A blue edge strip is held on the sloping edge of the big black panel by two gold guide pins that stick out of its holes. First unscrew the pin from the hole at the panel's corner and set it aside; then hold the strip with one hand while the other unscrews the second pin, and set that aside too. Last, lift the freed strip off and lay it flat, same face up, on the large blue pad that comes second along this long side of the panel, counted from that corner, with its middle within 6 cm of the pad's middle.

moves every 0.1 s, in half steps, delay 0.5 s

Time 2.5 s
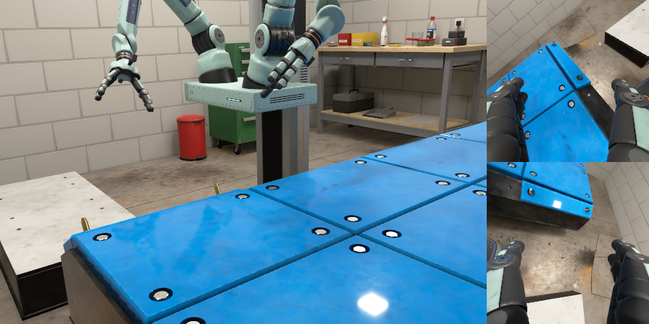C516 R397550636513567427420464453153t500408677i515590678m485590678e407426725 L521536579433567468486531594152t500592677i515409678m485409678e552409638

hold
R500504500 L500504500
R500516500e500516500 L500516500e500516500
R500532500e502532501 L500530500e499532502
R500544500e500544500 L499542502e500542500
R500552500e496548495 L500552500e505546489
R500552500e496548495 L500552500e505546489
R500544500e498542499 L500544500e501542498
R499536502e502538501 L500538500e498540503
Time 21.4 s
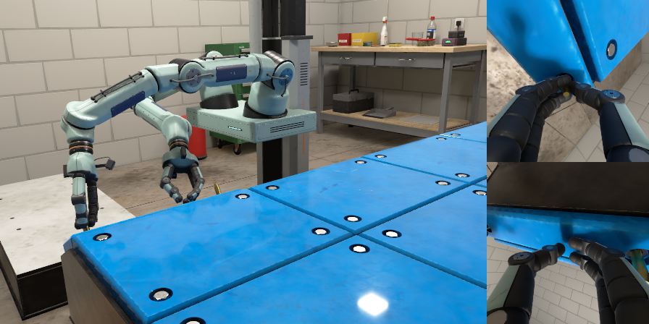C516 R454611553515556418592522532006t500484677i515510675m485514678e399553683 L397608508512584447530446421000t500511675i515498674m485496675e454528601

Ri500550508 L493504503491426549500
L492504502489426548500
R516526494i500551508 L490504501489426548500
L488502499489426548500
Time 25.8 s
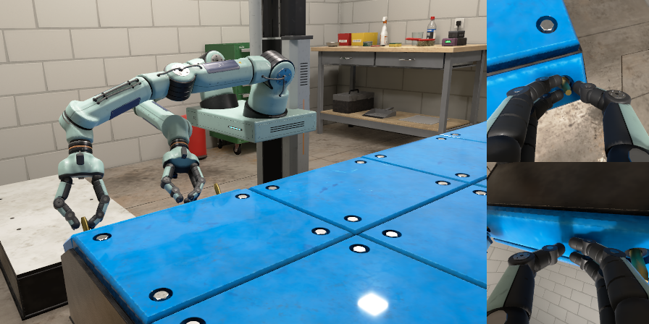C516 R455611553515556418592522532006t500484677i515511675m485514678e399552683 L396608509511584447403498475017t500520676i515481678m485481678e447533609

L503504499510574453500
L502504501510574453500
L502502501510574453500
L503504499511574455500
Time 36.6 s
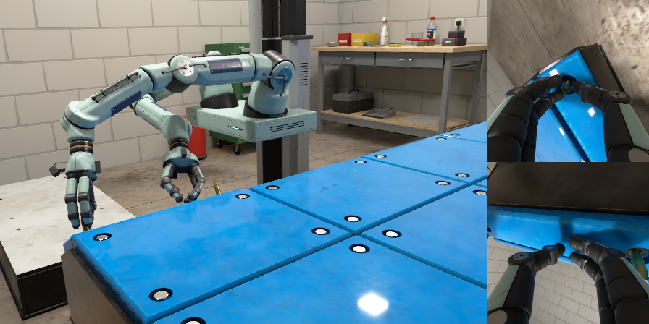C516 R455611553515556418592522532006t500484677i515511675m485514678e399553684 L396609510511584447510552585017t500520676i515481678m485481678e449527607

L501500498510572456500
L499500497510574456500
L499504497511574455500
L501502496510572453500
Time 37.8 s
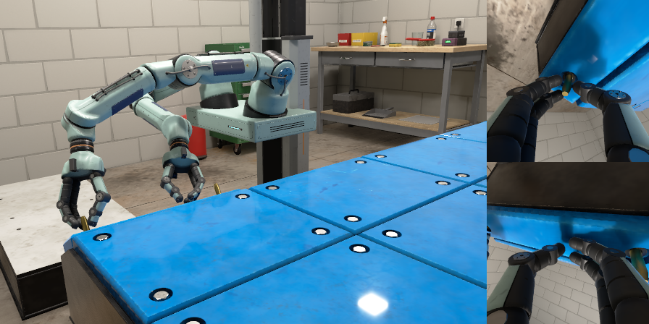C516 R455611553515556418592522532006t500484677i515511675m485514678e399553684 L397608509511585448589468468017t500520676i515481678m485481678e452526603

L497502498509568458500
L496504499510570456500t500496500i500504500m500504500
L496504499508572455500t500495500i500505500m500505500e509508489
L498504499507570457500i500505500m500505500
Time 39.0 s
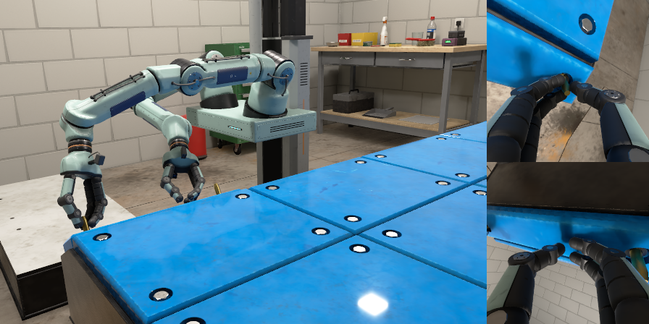C516 R455611553515556418592522532006t500484677i515511675m485514678e399553684 L396608508511584448449460424005t500514677i515485679m485489679e455529599

L502504504493442536500t500476487i500519491m500510495e496486502
L501506503493432543500t500473485i500521490m500512494e487492513
L499506504492424548500t500470483i500523489m500514493e486490517
L499506504491422549500e482490519
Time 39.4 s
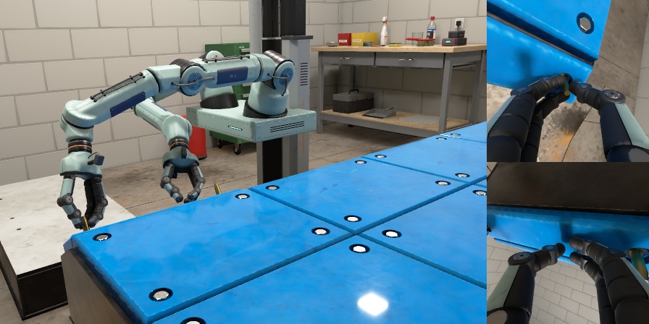C516 R454611553515556418592522532006t500484677i515511675m485514678e399553684 L396608508511584448456457421000t500513676i515487678m485494676e456529599

L499506504491420549500t500471484e483496525
R514526493 L497506505491422549500
L495508504491426549500e487494515
L495508504492426548500
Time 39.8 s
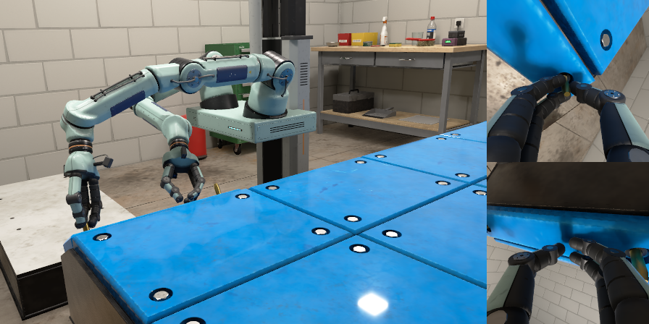C516 R455611553515556418592522532006t500484677i515511675m485514678e399553684 L397608508512584447510446416000t500512676i515488677m485495676e454527601

L493508503492426548500
R516526494 L493508503489426548500
L491506503489428548500t500475486i500524488
R514526493 L489506502490428547500
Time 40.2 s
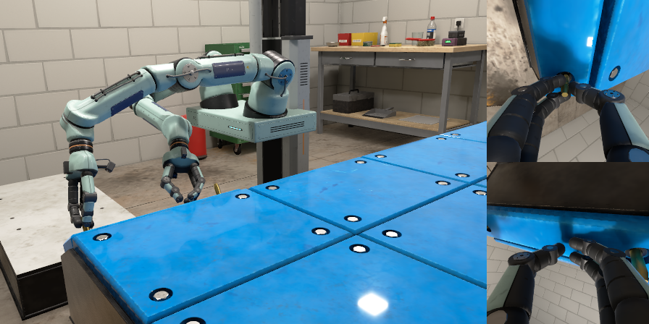C516 R455611553515556418592522532006t500484677i515511675m485514678e399553683 L398608508512584447570455444000t500511675i515488678m485495676e452527604

L487506501490428547500i500521489m500516491
R516526494 L489504498489426548500
L491504496489426548500
L489502495489428548500
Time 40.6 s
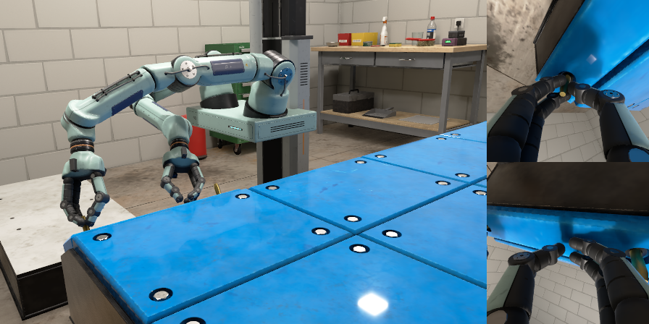C516 R455611553515556418592522532006t500484677i515511675m485514678e399553684 L398608509512584448598482494000t500510674i515489677m485495676e450526605

L487502494489428548500
R514526493 L488500492488428550500
L489500491487428549500
L492498490488428547500
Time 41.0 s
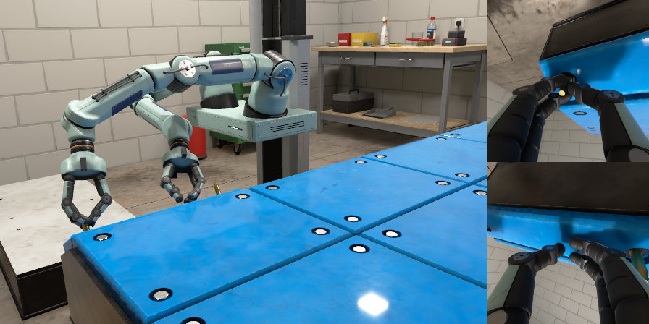C516 R455611553515556418592522532006t500484677i515511675m485514678e399553684 L398608510513585448587515547000t500510674i515490677m485498674e450528606

R513528495 L492496490489428548500i500510495m500511495
R514528493 L496496488489426548500
L499496487489426548500
L501496488488426547500
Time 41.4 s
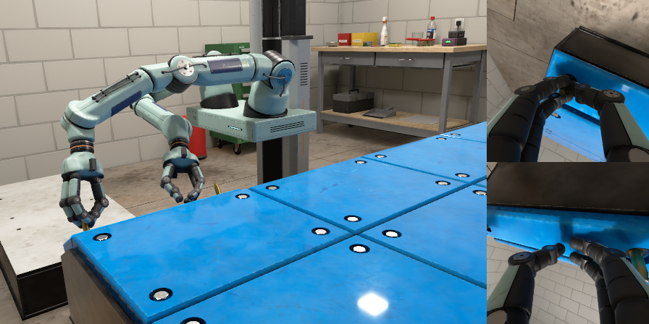C516 R454611553515556418592522532007t500484677i515511675m485514678e399553684 L397609511512585448540543581000t500510674i515499673m485500673e448528608

L502496487488426547500
Re513520495 L505496489489426548500t500475486i500511495e493504510
Ri500543509e513520495 L508496488489426548500e489506517
Re514520493 L509496489490426547500e489510517
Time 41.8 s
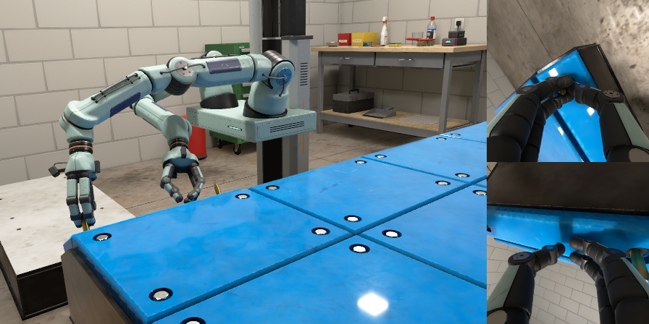C516 R454611553515556418592522532007t500484677i515512675m485514678e399553684 L396609511512585448478553582000t500509674i515499673m485501673e448529608

L511498491490424547500
L512498493490424547500t500473485i500510495m500510495
L511498495490424547500
Ri500543510 L512500496490424547500
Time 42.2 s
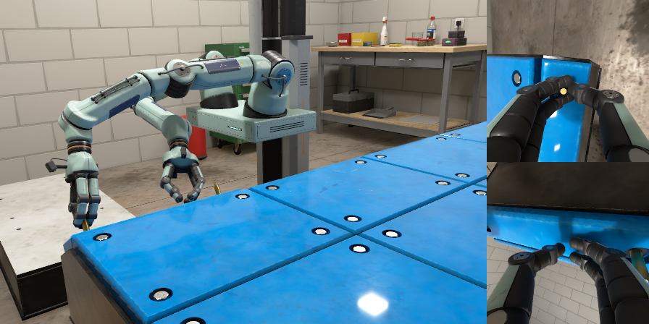C516 R454611553515556418592522532007t500484677i515511675m485514678e399553684 L395609510511585448424541550000t500509675i515500673m485502672e447532610

L511502498492422545500
L511502498492422545500e496512509
L510502499493428543500t500473485i500506496m500508495e492514516
Ri500543510 L508502498494438537500t500484492i500497501m500499500
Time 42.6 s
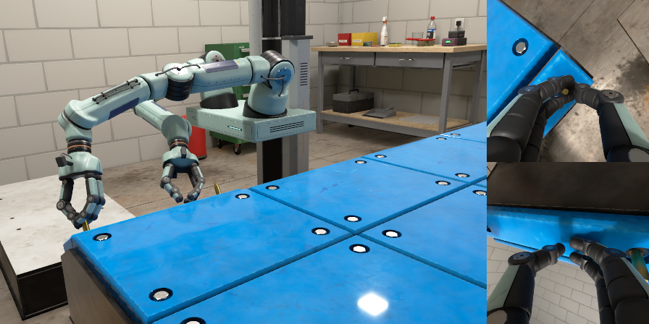C516 R454611553515556418592522532007t500484677i515511675m485514678e399553683 L395608509511584448401512499000t500510675i515503672m485503673e446534611

L506504499497454527500t500500499i500484505m500485504
R514526493 L506504499498476513500t500509501i500478507m500479505
Ri500543510 Lt500510501i500475507m500479505
L504506501t500509501i500473508m500479505
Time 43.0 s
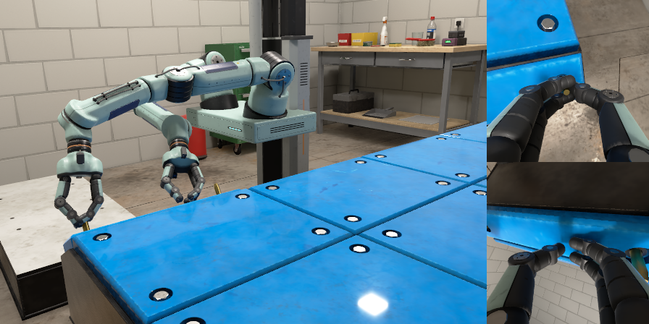C516 R455611553515556418592522532006t500484677i515511675m485514678e399553683 L395608509511584447417479449000t500511676i515504672m485503673e446537611

R513526495 L504508501t500503500i500475506m500481504
L503508499i500480504m500484503
Li500499500m500498501
R516526494 L499502497i500507499m500504500
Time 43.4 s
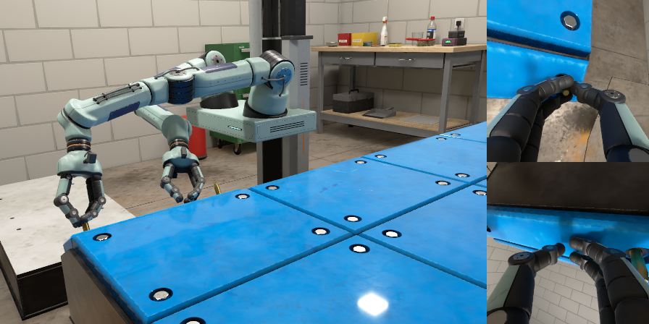C516 R455611553515556418592522532006t500484677i515511675m485514678e399553683 L395607509511584447432468434001t500517677i515495674m485493675e447537610

L501504498i500510498m500506499
Lm500505499
hold
L499502497501506496500
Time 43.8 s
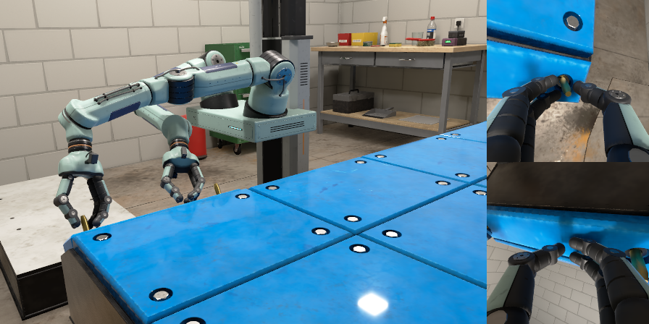C516 R455611553515556418592522532006t500484677i515511675m485514678e399553683 L396608509512584448432468434025t500521677i515471680m485475679e447538610

R514526493 L498504499503524485500
L498504499505542475500
L500504500507558464500
L500504500510570456500e503482495
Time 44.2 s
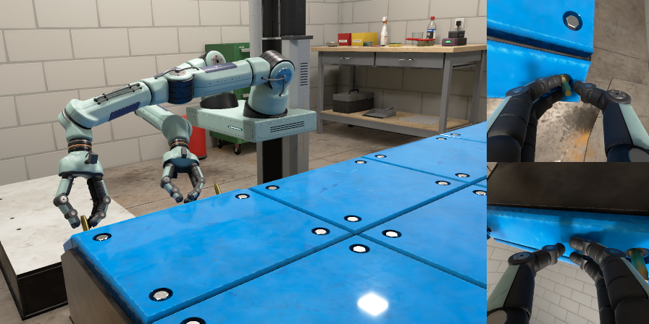C516 R455611553515556418592522532006t500484677i515511675m485514678e399553683 L396608509512584448432468434017t500521677i515481678m485481678e447537611

L500504500511574455500
L498502499512580450500e509474489
L499504502510580449500
L497500501511586447500e506472492
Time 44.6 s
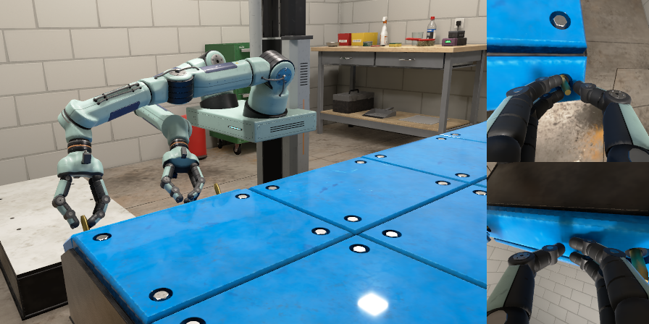C516 R455611553515556418592522532006t500484677i515511675m485514678e399553683 L396608509512584447412484455017t500521677i515481678m485482678e446537611

L499496502512584450500
L503506499511576452500
L502508501510574453500
L502504501510576453500
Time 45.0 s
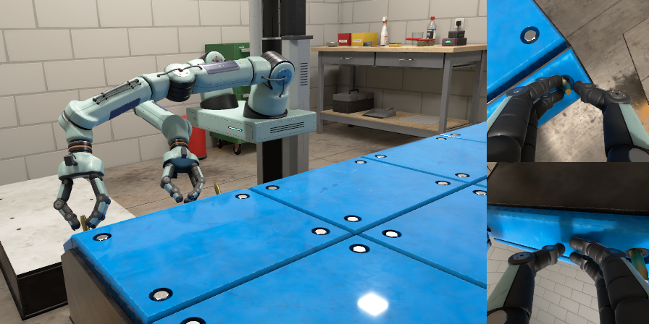C516 R455611553515556418592522532006t500484677i515511675m485514678e398553683 L396609509512584448402518507017t500521677i515481678m485482678e447533609

L502502501510576453500
L504504498510576453500
L504504498511574452500
L501502498511574452500
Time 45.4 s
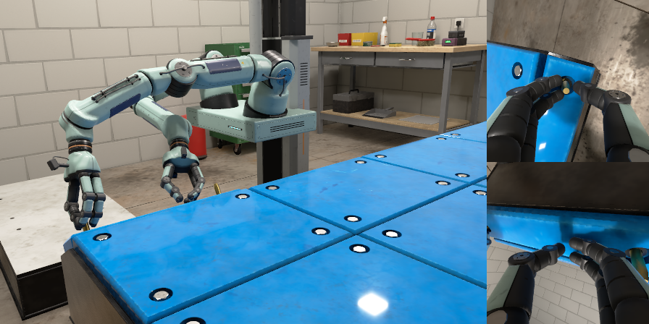C516 R455611553515556418592522532006t500484677i515511675m485514678e399553683 L396609510512584448435547561017t500521677i515481678m485482678e448530608

L502502497510576453500
L504500498511576455500
L501502498511574455500
L502504497510572453500
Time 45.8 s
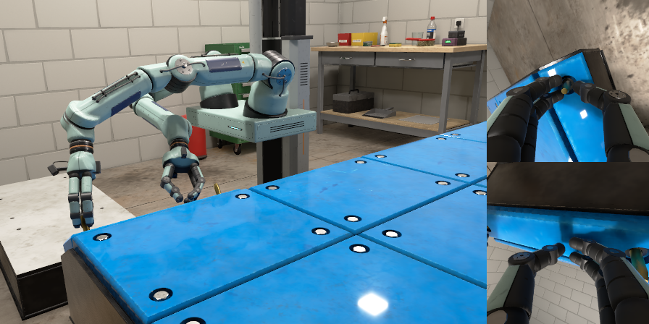C516 R455611553515556418592522532006t500484677i515511675m485514678e399553683 L396608510512584447496553585017t500521677i515481678m485482678e448527608

L502502497508572455500
L502500497510574456500
L501502496511574455500
L501504496510572453500
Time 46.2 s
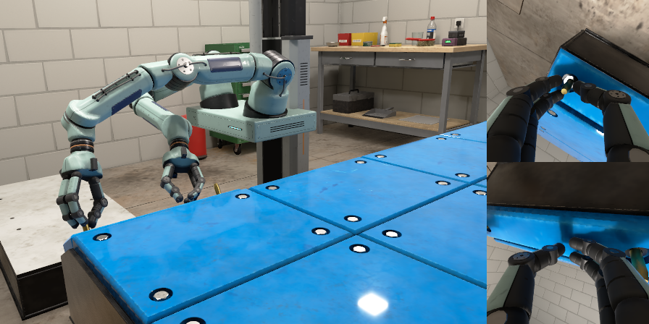C516 R455611553515556418592522532006t500484677i515511675m485514678e399553683 L397608510511584448558537572017t500521677i515481678m485482678e449526607

L501504496508572455500
L499500497508572455500
L499500497508572455500
L499502497511572455500
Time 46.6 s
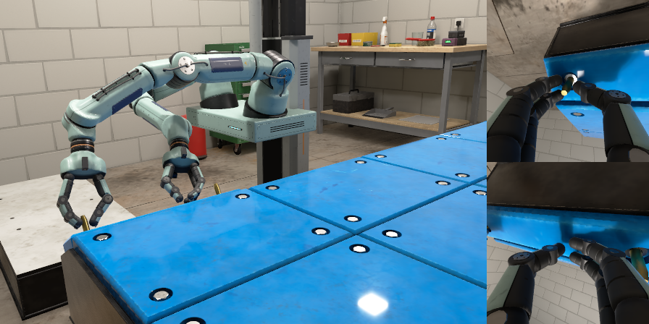C516 R455611553515556418592522532006t500484677i515511675m485514678e399553683 L397608510511585448595506530017t500521677i515481678m485482678e450525606

L501502496511572455500
L499504494510570456500
L497504498509570458500e509504487
L498504499509570458500e512498482
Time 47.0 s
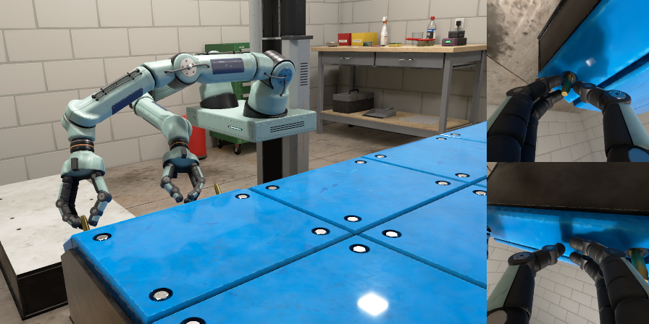C516 R455611553515556418592522532006t500484677i515511675m485514678e399553683 L397608509511584447593473477017t500521677i515481678m485482678e451525605

L498502496509570458500
L497500498507570457500t500497500i500502500m500503500e508506488
L498506499508570455500t500495500i500504500m500505500
L497502498509570458500t500495500i500504500m500505500
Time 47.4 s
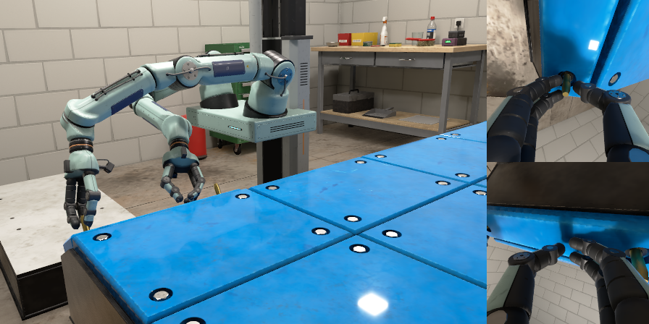C516 R455611553515556418592522532006t500484677i515511675m485514678e399553683 L397608509511585448556451433017t500521677i515481678m485482678e453526602

L497502498508562462500t500495500i500504500m500505500
L498504499507552468500t500495500i500504500m500505500
L499506497505534479500t500498500i500505500m500505500
Ri500544509 Lt500500499i500499500m500505500
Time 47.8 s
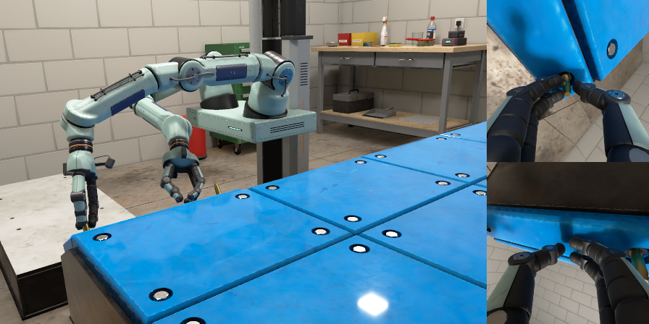C516 R455611553515556418592522532006t500484677i515511675m485514678e398553683 L396608509512584447498447415012t500518677i515483678m485484678e455528600

Lt500491496i500505497m500506497
Lt500480490i500513493m500513493
L500504500499486509500t500474487i500519492m500517491
L502504504497468519500t500477488i500517493m500514493
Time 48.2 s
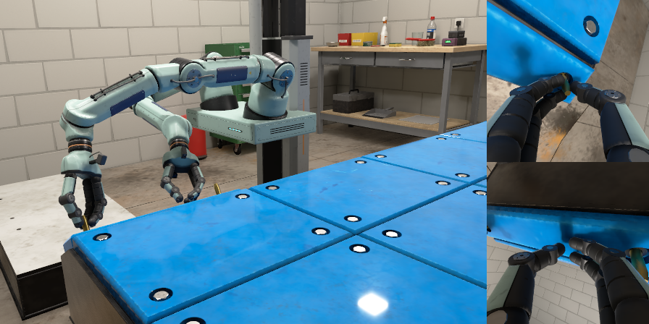C516 R455611553515556418592522532006t500484677i515511675m485514678e399553683 L396607509511584447455457422004t500514677i515486678m485489678e455528600

L501506506493448532500t500475487i500519492m500513494
L501506506493432543500t500472484i500521490m500514492
L499506504492424548500t500471484m500515492e490492515
L499506504493420550500e482494524
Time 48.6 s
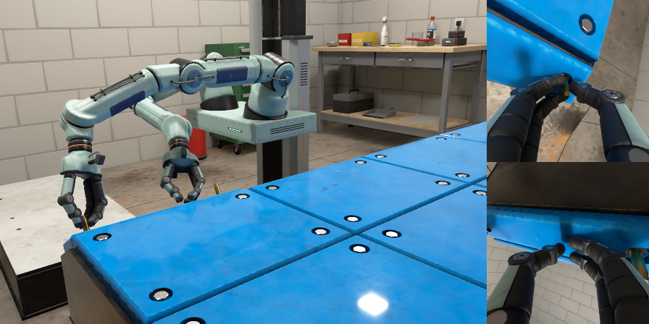C516 R455611553515556418592522532006t500484677i515511675m485514678e398553683 L396608508511584447458456421000t500512676i515488677m485494676e455528600

L498506503491420552500t500472484e482492524
L497508505490422551500
L495506504491424549500
L495506504491426549500e488494514
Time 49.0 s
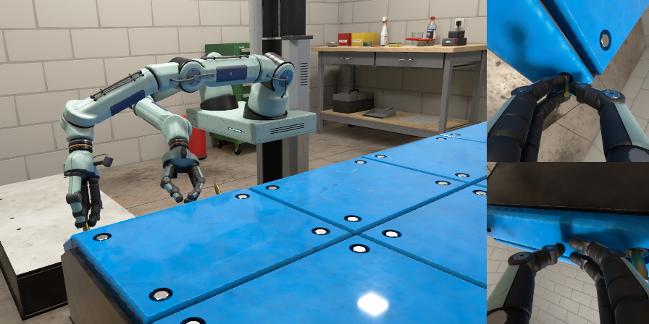C516 R455611553515556418592522532006t500484677i515511675m485514678e399553683 L397607508512584447509446416000t500512676i515488677m485495676e454528601

L493506503491428549500
L493506503489428548500t500475486m500517491
L492506502489426548500
L490506501489426548500
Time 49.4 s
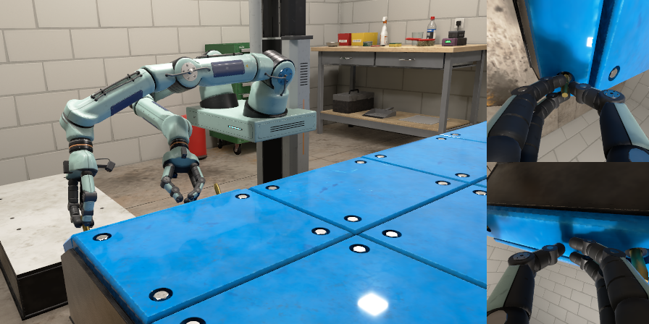C516 R455611553515556418592522532006t500484677i515511675m485514678e399553683 L398607509513584448570455445000t500511675i515489677m485494677e451528604

R516528494 L490504501489428548500
L488504499489428548500
L488502497491428549500
L489502495491428549500
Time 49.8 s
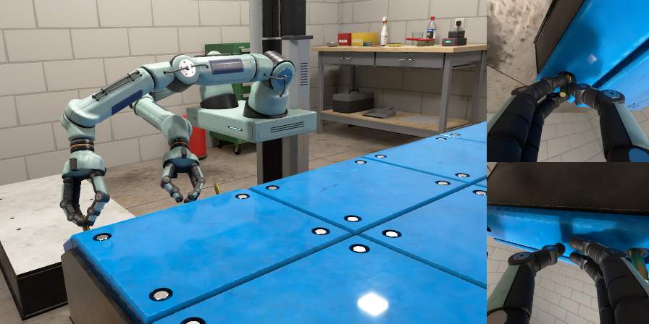C516 R455611553515556418592522532007t500484677i515511675m485514678e399553683 L398608509513584448598482495000t500510674i515489677m485495676e450527606

L489500495489426548500
L488498492488426547500
R513526495 L489498491489428548500
L492496490489428548500
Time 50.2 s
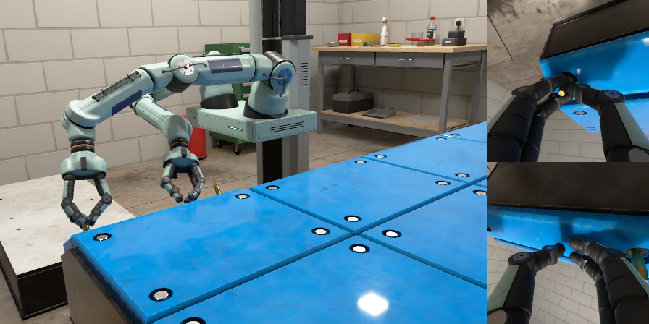C516 R455611553515556418592522532006t500484677i515511675m485514678e399553683 L398608510513585448587516547000t500509674i515490677m485500673e449527607

L492496490488426547500
R514528493 L496496488488426547500
Ri500543509 L499494487488426547500
L502494487488426547500t500476487i500512494
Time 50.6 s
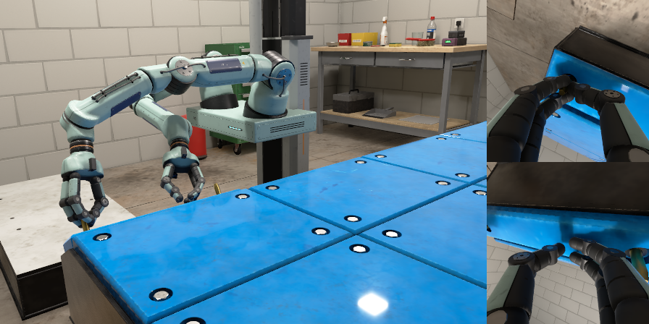C516 R454611553515556418592522532007t500484677i515511675m485514678e399553684 L397609511513585449540543581000t500509674i515496674m485501672e448529608

L503494488488426547500e491500513
L505494489488426547500t500475487e486504517
Re512520496 L508494488490426547500m500510495e492506512
Ri500542509 L509494489490424547500t500475486i500512494e498500506
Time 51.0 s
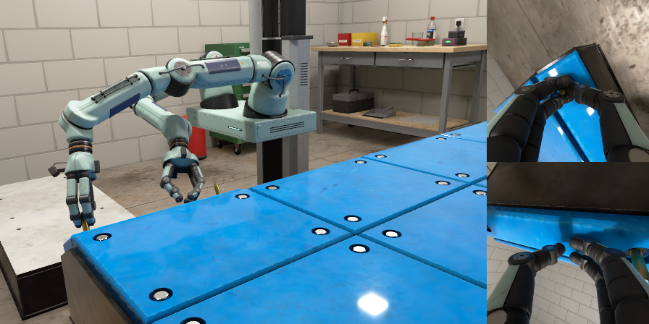C516 R454611553515556418592522532007t500484677i515512675m485514678e399553684 L396609511512585448477553582000t500509674i515497674m485502672e447530609

Re513520495 L513496492490422547500e496496507
Ri500542510 L512498493490422547500
L513498495490424547500t500473485i500512494m500511495
L514500497490424547500
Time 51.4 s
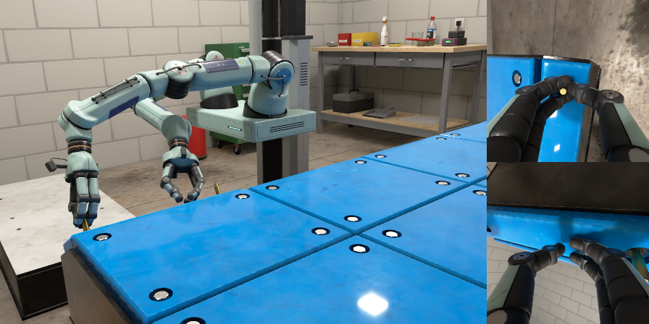C516 R454611553515556418592522532007t500484677i515511675m485514678e399553683 L395609510511585448424541551000t500508675i515497674m485501673e446533611

L513500499492422545500
L513502499492422545500
L512502501492424545500t500472484i500509495m500510494e491516518
L509502501493434539500t500480489i500502498m500503497
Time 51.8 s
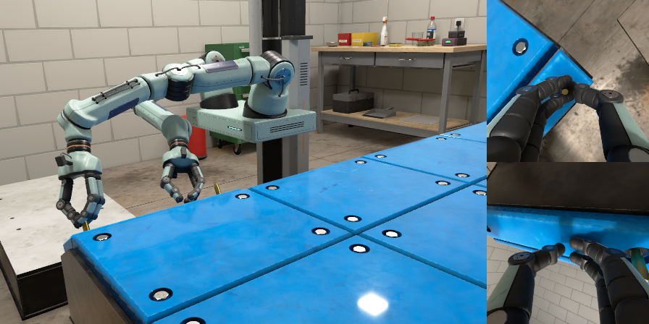C516 R455611553515556418592522532007t500484677i515511675m485514678e399552683 L395608509510585448401512499000t500510675i515500673m485502673e446534611

Ri500542510 L506502499495446533500t500496497i500489503m500489502
L506504499498468521500t500508500i500481505m500480504
L506504502t500510501i500479506m500480504
L504504501502496501500t500510501i500478506m500478505
